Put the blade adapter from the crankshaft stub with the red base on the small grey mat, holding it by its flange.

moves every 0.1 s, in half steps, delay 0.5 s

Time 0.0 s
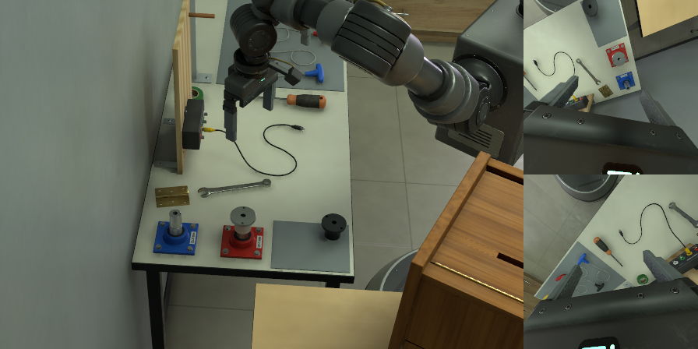C544 R543787672500600500440500420110e605703692 L503776575500600500440500420110e549695532

hold
L500508498500504500500
L499522496500510500500
L498548492500514500500
L498572488500518500493
L497592486500522500500
L497602484500524500495
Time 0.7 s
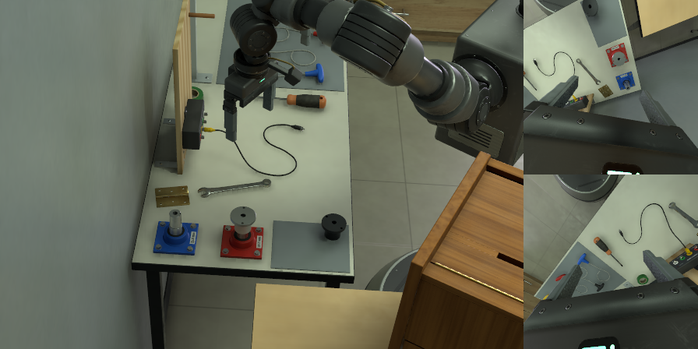C544 R543787672500600500440500420110e605703692 L503776575500600500440500420110e549695532

L496604482500524500500
L496604482500524500495
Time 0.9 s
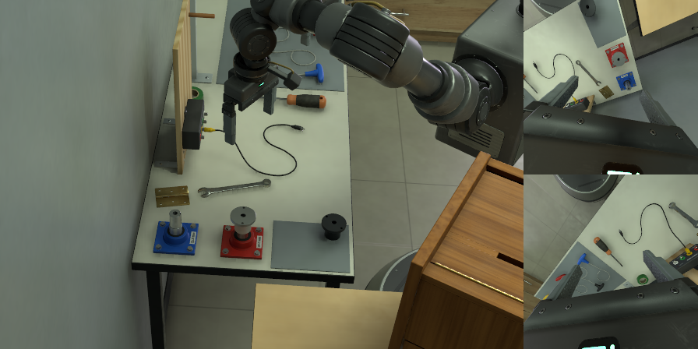C544 R543787672500600500440500420110e605703692 L503779574500600500437500422110e548696532

L497602484500524502500
L497596484500524502497
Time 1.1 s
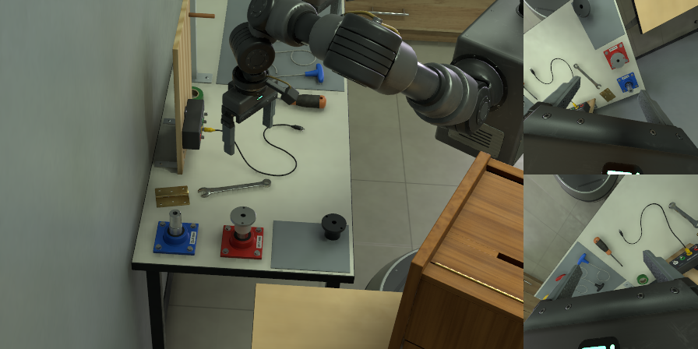C544 R543787672500600500440500420110e605703692 L503787573500600500432500427103e546699530

L498576488500520502500
L498554492500516500500
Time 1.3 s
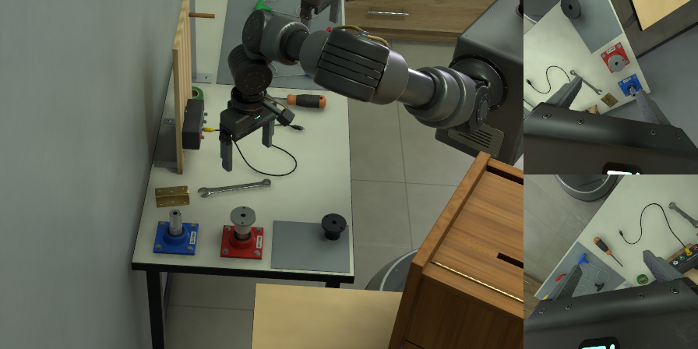C544 R543787672500600500440500420110e605703692 L502798572501600500426500433098e542705528

L501530496500512500500
L502512498
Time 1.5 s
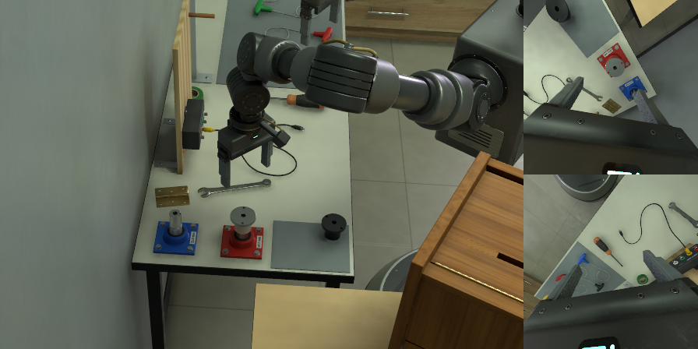C544 R543787672500600500440500420110e605703692 L502809570501600500420500440093e538710527

hold
hold
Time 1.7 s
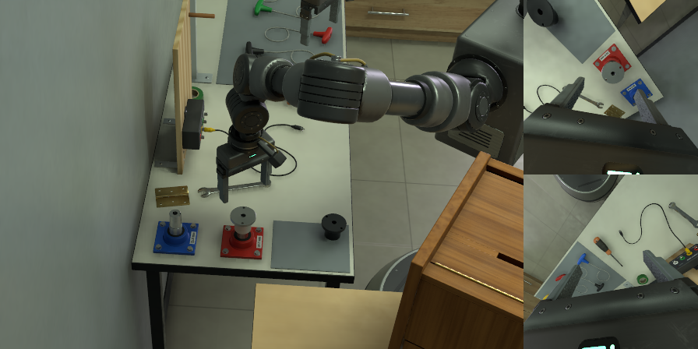C544 R543787672500600500440500420110e605703692 L501819568500600500415500447090e535716526

L500500500500500500495
L500510500
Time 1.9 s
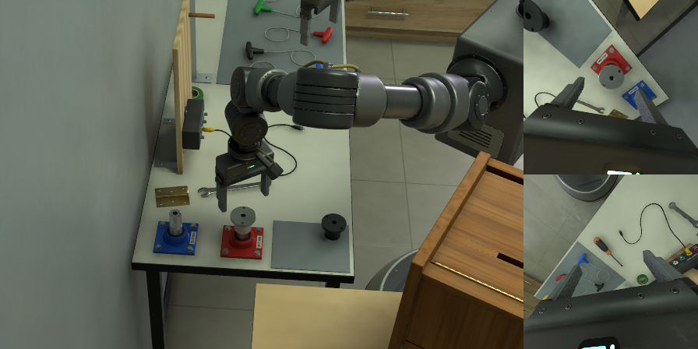C544 R543787672500600500440500420110e605703692 L501823567500600500413500451090e533720526

L500522500500500500487
L500540498
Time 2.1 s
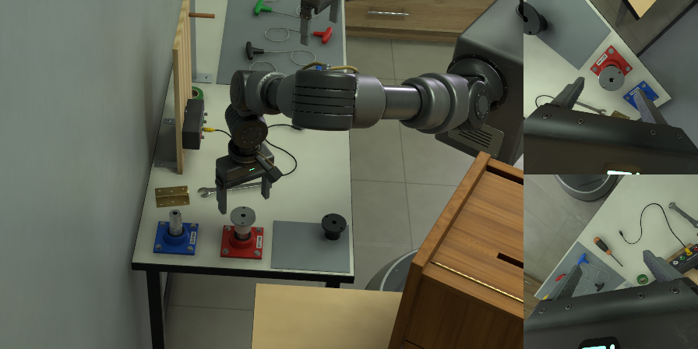C544 R543787672500600500440500420110e605703692 L501824567500600500412500453090e532721526

L500552498500500500494
L500554498
L500546500500500502497
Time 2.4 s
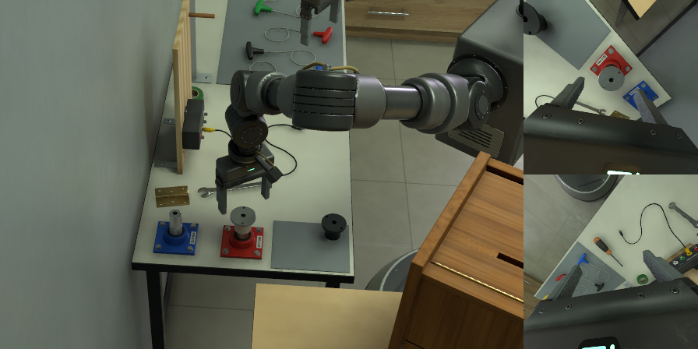C544 R543787672500600500440500420110e605703692 L501824567500600500412500453090e532721526

L500532502
L500520502
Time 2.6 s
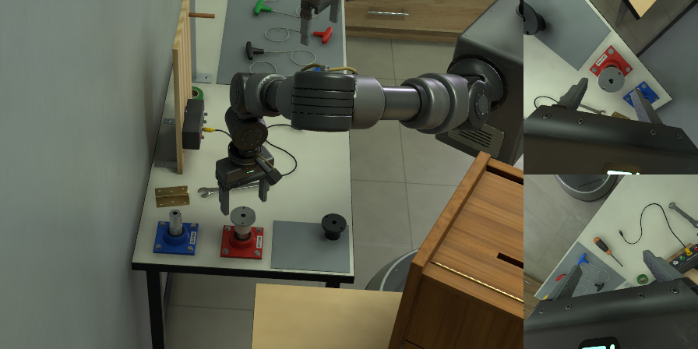C544 R543787672500600500440500420110e605703692 L501826567500600500412500453077e531722526

L500510500
hold
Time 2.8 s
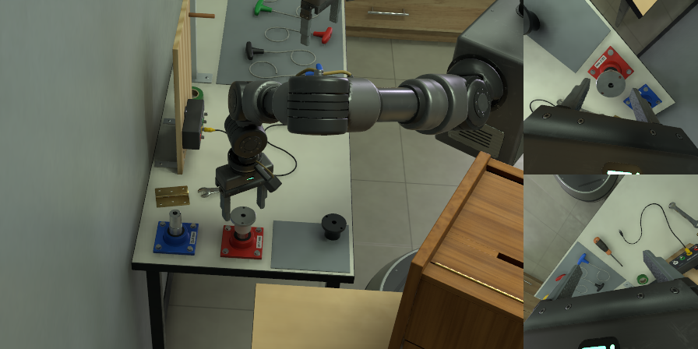C544 R543787672500600500440500420110e605703692 L501832567500600500412500453071e529725527

hold
L500498500500500500460
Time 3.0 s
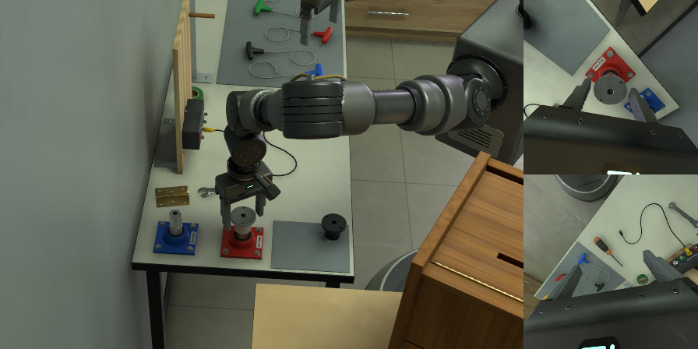C544 R543787672500600500440500420110e605703692 L501837567500600500412500453068e528728527

L502498500500500500460
L500500500500500500460
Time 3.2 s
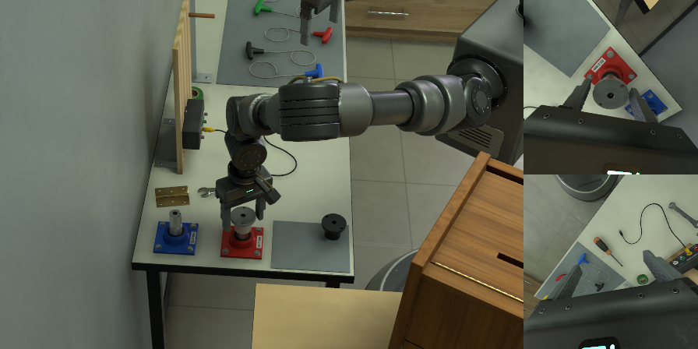C544 R543787672500600500440500420110e605703692 L501839567500600500412500453068e527729528

L500500500500500500460
L500500500500500500490
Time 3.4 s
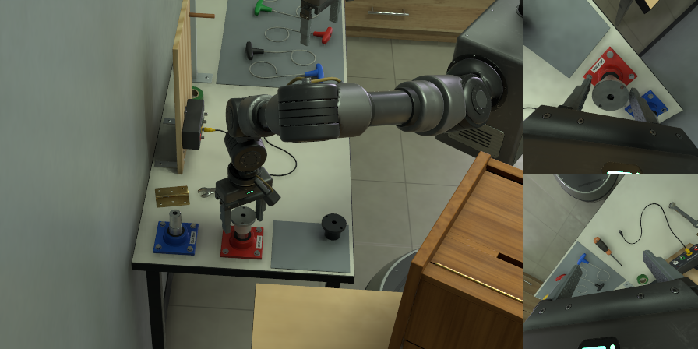C544 R543787672500600500440500420110e605703692 L501840567500600500412500453068e527729528

L500500500500500500490
L500500500500500500490
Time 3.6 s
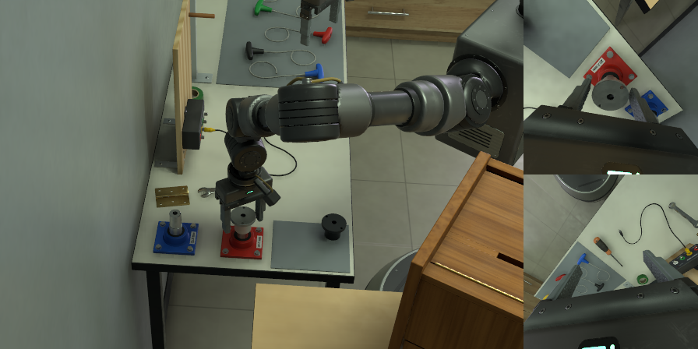C544 R543787672500600500440500420110e605703692 L501840567500600500412500453061e527729528

hold
hold
